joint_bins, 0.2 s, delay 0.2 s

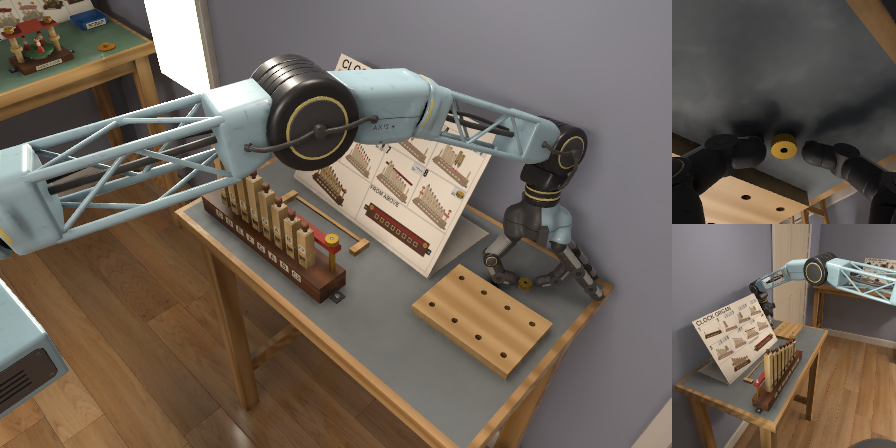R joints 21 79 -7 37 -6 70 37, 865 -416 9, -18 -17 -97, 55 -83 4, 31, tips 0 -28 158, 30 124 157, 0 26 159, -30 121 160. Torso joints 593. Camera 124 -609 796, 54 49 -68, 67 -74 0

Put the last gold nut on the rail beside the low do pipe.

128 128 128 128 128 128 128 36 128 129 128 128 128 128 128 126 128 128 128 128 128
